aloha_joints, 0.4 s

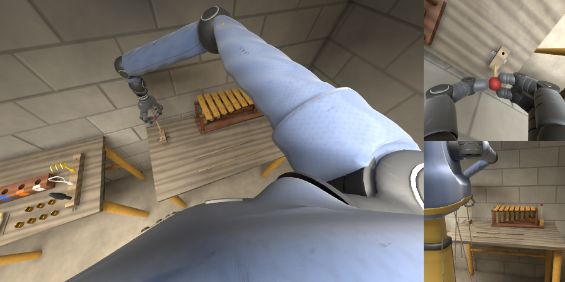R joints 91 -2 -114 71 -67 8 40, 819 171 204, 0 0 -100, -56 83 0, 13, tips 0 -20 158, 15 16 160, -15 15 159. Torso joints 904. Base. Head -16 58. Camera 125 -21 924, 50 -14 -85, -28 -96 0
[1.585, -0.030, -1.990, 1.231, -1.178, 0.147, 0.695, 0.09, 0.000, -0.020, 0.158, 0.015, 0.016, 0.160, -0.015, 0.015, 0.159, 0.904, 0.000, 0.000, 0.000, -0.279, 1.018]

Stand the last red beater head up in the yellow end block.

[1.594, -0.025, -1.983, 1.242, -1.186, 0.149, 0.700, 0.00, 0.000, -0.013, 0.155, 0.015, 0.009, 0.157, -0.015, 0.009, 0.157, 0.904, 0.000, 0.000, 0.000, -0.279, 1.017]
